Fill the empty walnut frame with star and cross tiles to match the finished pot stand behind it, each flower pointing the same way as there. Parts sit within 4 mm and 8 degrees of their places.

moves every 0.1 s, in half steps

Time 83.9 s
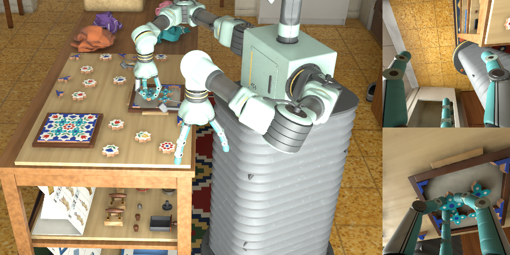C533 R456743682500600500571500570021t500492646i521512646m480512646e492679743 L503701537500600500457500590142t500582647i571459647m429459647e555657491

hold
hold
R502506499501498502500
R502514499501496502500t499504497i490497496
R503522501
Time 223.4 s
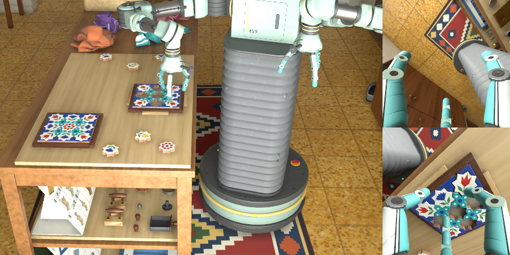C533 R482740688500600500407500464077t500455647i541524647m459524647e437686742 L597701651500600500403500525142t500582647i571459647m429459647e666657662

R562482375500518500500
R568490357500520500500
R573496350500520500500
R575498349498522501500
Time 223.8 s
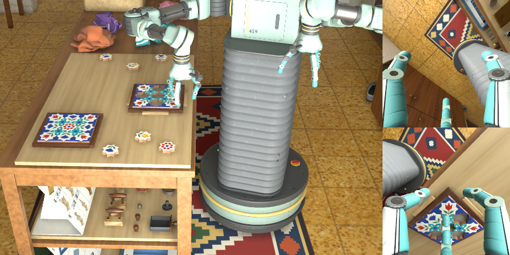C533 R492738666500600501403500474075t500455647i539523647m460523647e447685720 L597701651500600500403500525142t500582647i571459647m429459647e666657662

R575500349498522501500
R575500349498522501500
R571500354498520501500
R566500361498520501500
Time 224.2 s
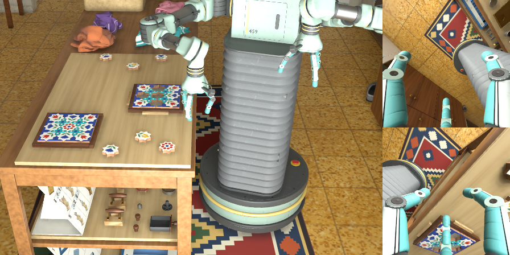C533 R504738642500600501401500486075t500455647i539523647m460523647e465684700 L598701651500600500403500525142t500582647i571459647m429459647e666657662

R556502380498516501500e624498415
R546500402496514500500
R534500430496510500500
R522502453
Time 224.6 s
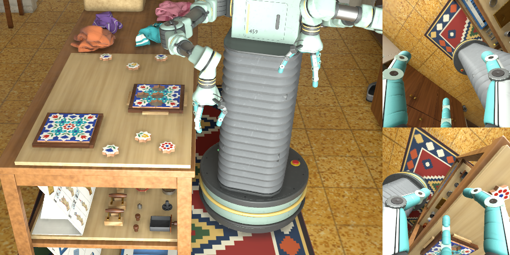C533 R513738624500600501400500495074t500455647i539523647m460523647e483683688 L598701651500600500403500525142t500582647i571459647m429459647e666657662

R511502475
R504502491498502501500
hold
hold
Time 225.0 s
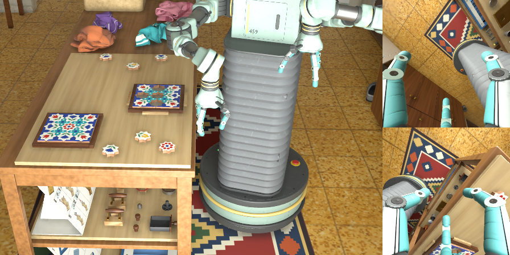C533 R515738620500600500400500496074t500455647i539523647m460523647e488683686 L598701651500600500403500525142t500582647i571459647m429459647e666657662

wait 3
R498502504
hold
hold
R498500504 B502501498
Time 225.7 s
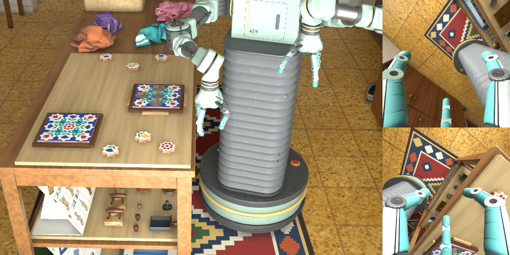C533 R514738620499600500400499497074t500455647i539523647m460523647e487683686 L598701651500600500403500525142t500582647i571459647m429459647e666657662

B507505491
B514510481
Rm501500500 B523515470
B531520460
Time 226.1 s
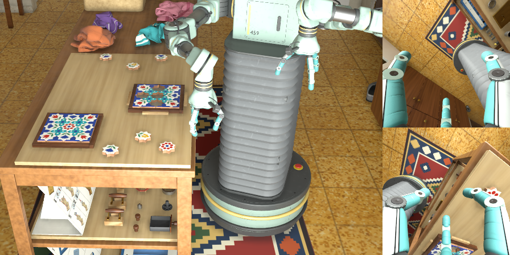C533 R508737618499600500400499503074t500455647i539523647m461523647e486683684 L593701643500600500405500531142t500582647i571459647m429459647e662657652

B538524451
B544527444
B550530437
B554532432
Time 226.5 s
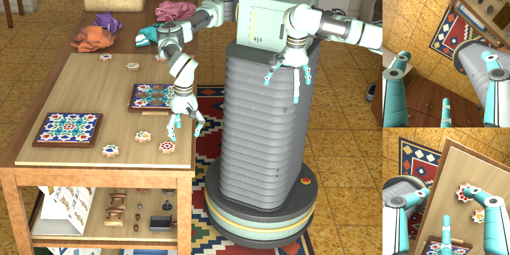C533 R490738610499600500402499519074t500455647i539523647m461523647e480683680 L579701621500600500411500546142t500582647i571459647m429459647e650657621

B556534428
B558535427
B558535426
B557534427
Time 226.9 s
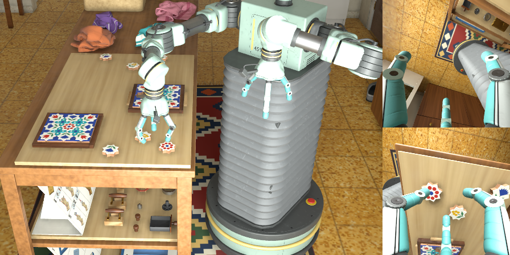C533 R467738605499600500408499539074t500455647i539523647m461523647e471683676 L556701597500600500423500564142t500582647i571459647m429459647e625657583

B555532430
B552531435
B547528441
B540525448
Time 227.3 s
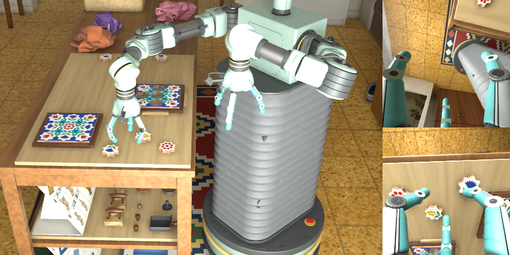C533 R445738604500600500416499555074t500455647i539523647m461523647e462683674 L531701581500600500435500576142t500582647i571459647m429459647e596657554

B533521456
B526517466
B519512476
B510507487
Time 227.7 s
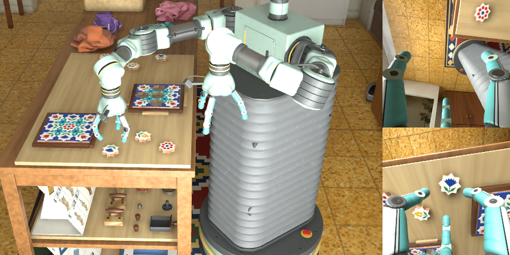C533 R435738606500600500421499562074t500455647i539523647m461523647e457683674 L519701575500600500442500582142t500582647i571459647m429459647e579657541

hold
hold
hold
hold
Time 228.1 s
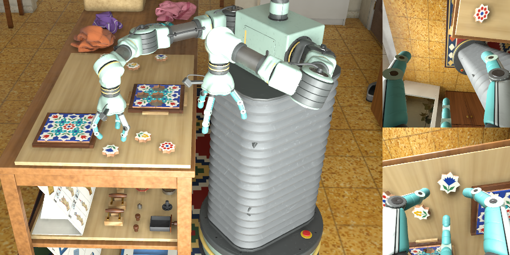C533 R435737606499600500422499562074t500455647i539523647m461523647e457683674 L519701576500600500443500582142t500582647i571459647m429459647e577657540

hold
hold
hold
hold
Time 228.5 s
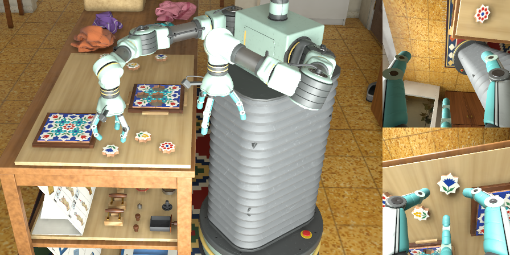C533 R435738606500600500422499562074t500455647i539523647m461523647e457683673 L518701575500600500443500582142t500582647i571459647m429459647e577657540

hold
hold
hold
R495504491
R490508483
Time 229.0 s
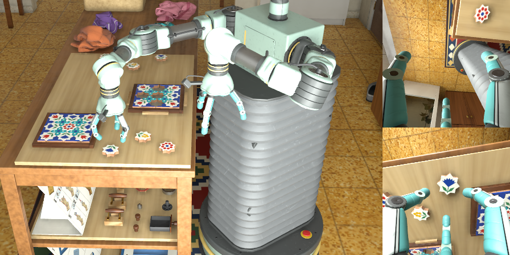C533 R434738605500600500422500562074t500455647i539523647m461523647e457683673 L518701575500600500443500582142t500582647i571459647m429459647e577657540

R485522474
R485536474500498500500
R489540481
R495534491
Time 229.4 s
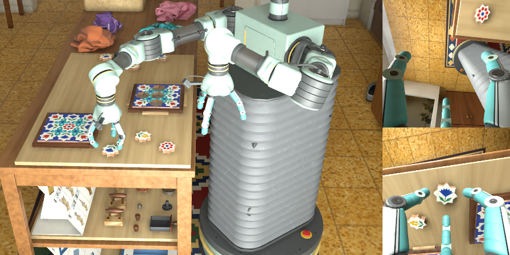C533 R432743601500600501421500562074t500455647i539523647m461523647e461684666 L518701575500600500443500582142t500582647i571459647m429459647e577657540

R499520498
hold
hold
hold
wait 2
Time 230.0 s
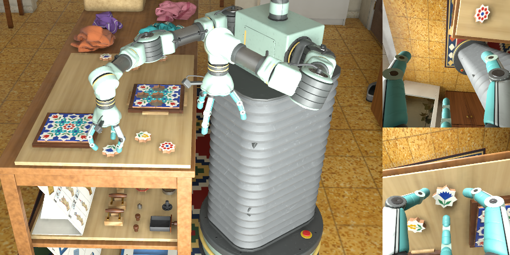C533 R432745601500600500421499562074t500455647i539523647m461523647e462686665 L518701575500600500443500582142t500582647i571459647m429459647e577657540

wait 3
R501514506499500498500t500504500i497498500m503498500
R502526508t500505500i496497500m504497500
R502530508t500505500i496497500m504497500
R503524505t500505500i495497500m504497500
